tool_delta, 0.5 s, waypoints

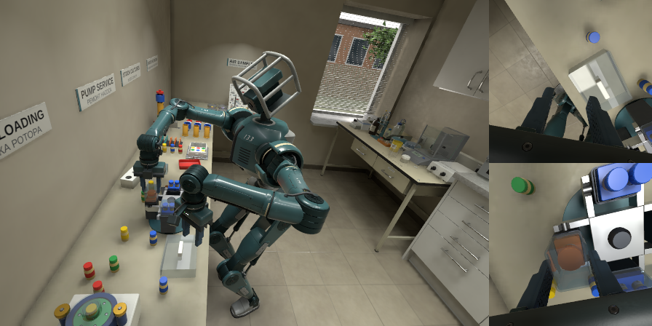R -300 604 790, 1 100 0, 99 -1 12, 46. L -80 548 509, 1 100 1, -79 0 61, 44. Base. Camera 762, 7 48 88, 99 -14 0

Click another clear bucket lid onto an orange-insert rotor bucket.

R499499508500500500492 L500500500500500500500 B500500500
